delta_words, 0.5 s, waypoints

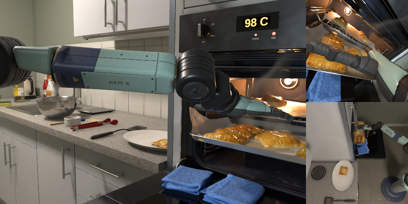R 226 170 624, 29 93 21, 83 -35 44, 96, tips 123 3 33, 27 145 95, 4 153 102, -18 145 97, -38 124 85. Camera 307, 0 13 99, 100 -1 0

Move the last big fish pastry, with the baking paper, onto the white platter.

R left 1 up 8 tipnear 1 ccw 1 tipright 2t495492519i494488513m499472520r501472519l504476517
